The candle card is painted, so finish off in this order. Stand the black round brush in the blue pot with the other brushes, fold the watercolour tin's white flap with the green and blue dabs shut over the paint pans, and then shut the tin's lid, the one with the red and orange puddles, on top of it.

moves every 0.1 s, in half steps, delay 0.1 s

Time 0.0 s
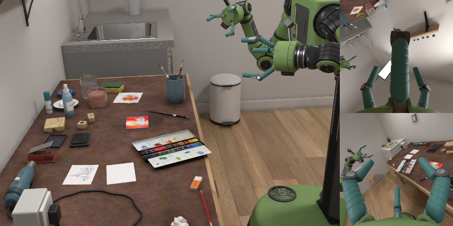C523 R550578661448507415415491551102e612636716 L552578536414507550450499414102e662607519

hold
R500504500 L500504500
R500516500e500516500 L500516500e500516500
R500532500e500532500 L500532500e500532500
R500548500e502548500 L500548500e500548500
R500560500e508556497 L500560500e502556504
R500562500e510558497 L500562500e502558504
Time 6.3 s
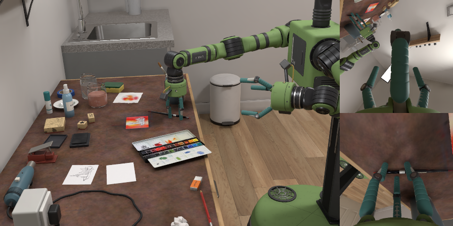C523 R502663629500600500400500498043e562607665 L552607536414507550450499414102e662636520

R506504496500500500490
R504506498500500500466
hold
hold
hold
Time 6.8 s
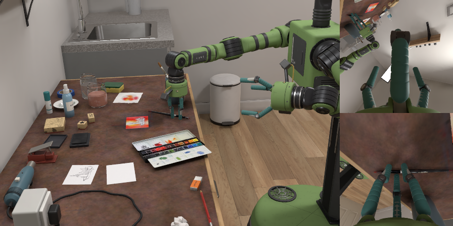C523 R503663628500600500400500498014e561607667 L552607536414507550450499414102e662636520

R500504498
hold
hold
R500478498 L494502500496500502500
R500452498 L490506499490500505500
R500422504492506499500 L482512499479502510500
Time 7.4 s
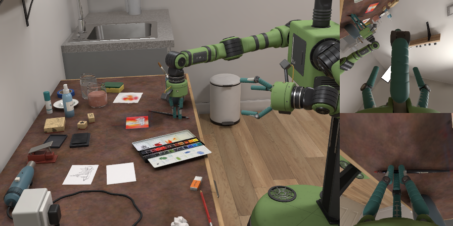C523 R503659628500600500400500498014e561606667 L551608536414507550450495414102e661636519

R503408510484512501500 L478516498469502516496
R506408521474520500500 L472518500462502519500
R508414527468526499500e486504595 L468520501458502521494
R510420529464528499500e490512594 L466522499458502521500
R510422527464528499500e499516586 L466522497456504521500
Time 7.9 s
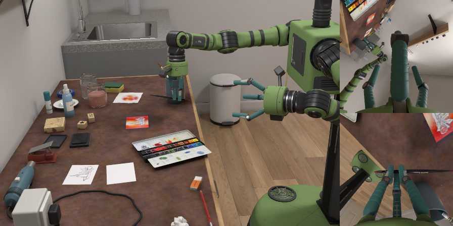C523 R505640632497598479401501515014e558604684 L545612536414509550451464421096e656638518

R508420527464528499500 L468522497456504521500
R508422527464530499500 L468520497456502521496
R508422529462530499500 L468522499458502521500
R508422529462530499500 L468520499458502521500
R508422529462528499500 L468522499458502521500
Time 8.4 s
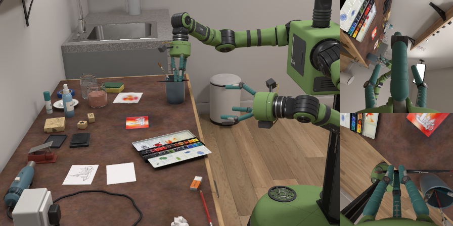C523 R506624638491590456406507534014e560607700 L538616535413511549457436437092e650639518

R508422527464528499500 L468522497458502521497
R508424527464528499500 L468522497458502519500
R508430527464528499500 L468520497458504519500
R506436529462528501500 L468522499456504519500
R506444529462528501500 L470522500456504519496
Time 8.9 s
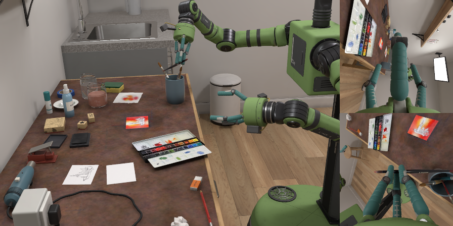C523 R508607644477573435416519551014e563610712 L530621535413513547468412465086e645641518

R506450531464530501500 L472522500456504519500
R508458531464530499500 L472520498457506517500
R508466529464528499500 L474520498457506517500
R508474529462528499500e533550537 L474520498457506517497e480494494
R506482531462528501500e537556535 L476522500457508515500
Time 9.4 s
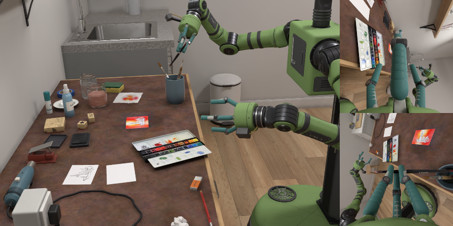C523 R510599651461553424429535561014e570618722 L524626535413516546480402498082e640641517

R506488531462530501500e541558533 L476520498455508514500
R506492531464528501500e545558534 L478522498455508514500
R508496531464528501500e548558530 L478520498455506514496
R505498533464528501500 L478520498455508512500
R505498533464530501500 L476520498455508512500
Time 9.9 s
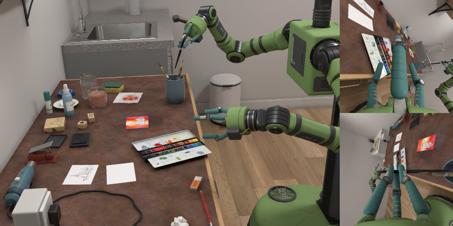C523 R511597657445533423441550563014e579630729 L520630535413522545491405529078e635640516

R505498533464530499500 L476520498457508513500
R507498533462528499500 L478522500457506515496
R507498533462528501500 L478520498457506515500
R505500533464528501500 L478520498455508514500
R506500531466528501500 L480520498455510512500
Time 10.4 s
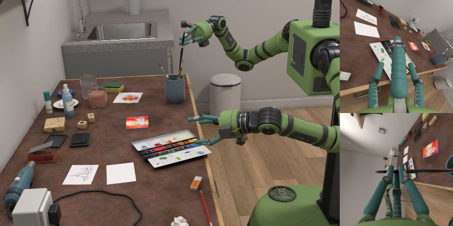C523 R512597665428510432456569557014e590642731 L514635535413528542504421562074e631639516

R506500529468526499500 L480518498457510511500
R504500524474522500500 L484516499463508509500
R503498518480516500500 L488512499471506508497
R501498510 L494508500484504505500
R502500504
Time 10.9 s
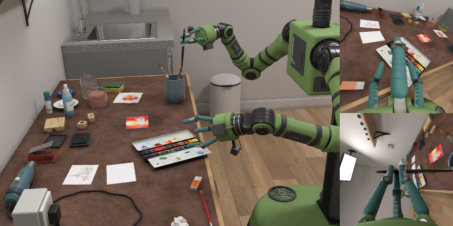C523 R513597669419500441462578551014e596651728 L512637535414532539512437577071e628638516

hold
hold
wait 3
R498518502
R496538504
R493568507
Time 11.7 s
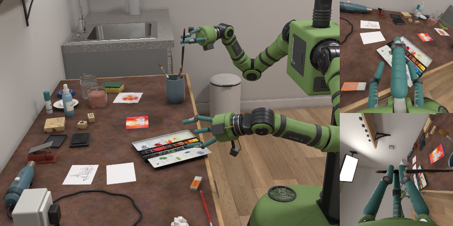C523 R513598670419500441463578551014e598652728 L512638534414532540513438577071e628638516

R491586511
R491600513
R489602513
R491592511
R491580509
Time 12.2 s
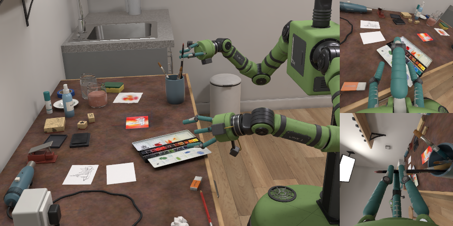C523 R511617672419499441462578550014e611659728 L512638534414532540512438577071e628638516

R493560507
R496544506500500500508
R498526504
R500512502500500500516
R500504500
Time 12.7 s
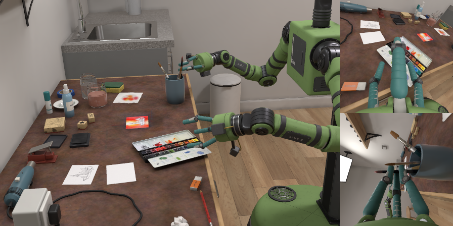C523 R510628673419499441462578550025e615660728 L512638534414532540512438577071e628638516

hold
hold
hold
hold
R507498507 L498504500492502501500
R519494514e518492520 L494506500484506503497
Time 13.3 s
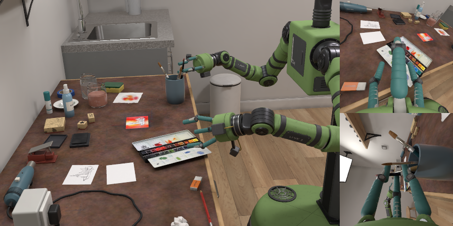C523 R510629673419499441462578550030e616660728 L511638534414532539513438578071e628638516

R538488527 L490512499471510506500
R555482539500500500508 L488514499463512507500
R566474549 L488516499457514507500
R570468552500500500534 L490516499455516506497
R570456552 L490516499455516506500
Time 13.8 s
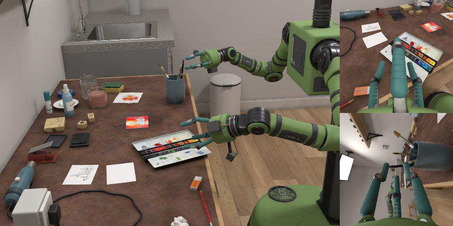C523 R523624683419499441463578551059e627655737 L509641534416539538524465590065e625636515

R568448550500500500540 L490516499455516504500
R563442543500500500528 L490518499455516504500
R553446538500500500527 L490516499457518505496
R540456527 L492518499457518505500
R527470518 L490518497457518505500
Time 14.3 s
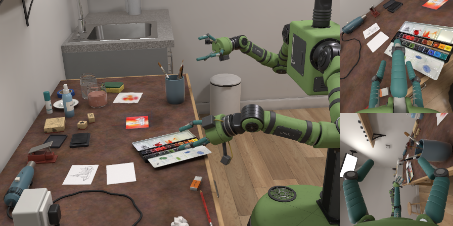C523 R535613691419500441463578551102e638649744 L507645534419548534537497593061e621634515

R513482509 L490518497455516504500
L490516497455516504497
R500498502 L490516499455516504500
L490514499457518505500
L492514499461516505500
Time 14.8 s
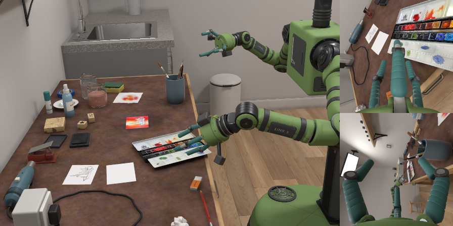C523 R537611692419500441463578551102e639648744 L505648534421555528547526584058e618632514

L494512498468514503500
L496510500476508502500
L496506500484506503500
hold
hold
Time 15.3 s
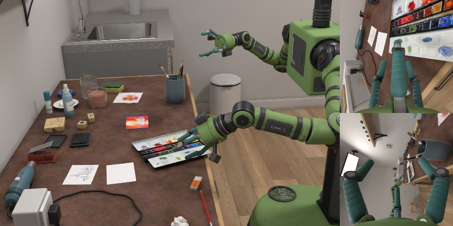C523 R536611692419499441463578551102e639648744 L504650534421557524552541575058e617631514

hold
L497518508
L495534514
L495542518
L495532514
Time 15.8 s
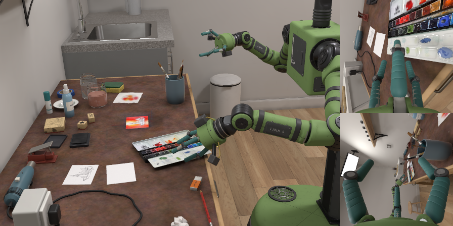C523 R536611692419499441463578551102e639648744 L503655536421557524552541575058e617633516

L495520512
L495510512
hold
L493504509
L495496508
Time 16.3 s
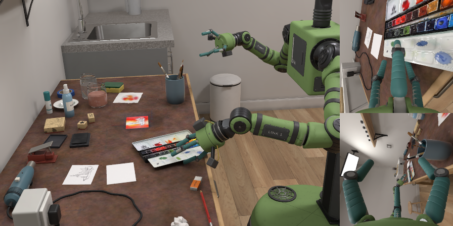C523 R537611692419499441463578551102e639648744 L502657537421557523552541575057e616635517

L496486506500500500497
L495476508
L495468510
L493462515
L490462521
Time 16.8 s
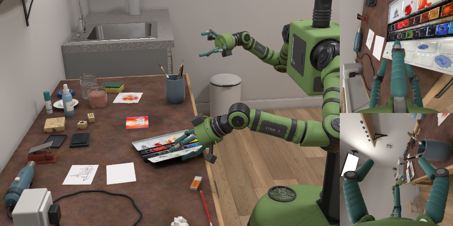C523 R537611692419499441463578551102e639648744 L501652539421557523552541574055e614634517

L485460533
L481462543
L478466550
L476474552500498498503
L480492555495494486500
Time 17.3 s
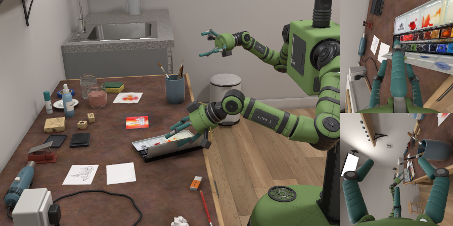C523 R537611692419499441463578551102e639648744 L497644549422558523552541575058e607634520

L484506553488490473500
L488516551483486465500
L488520551479484462500
L488520551479484460500
L488518551479486460504
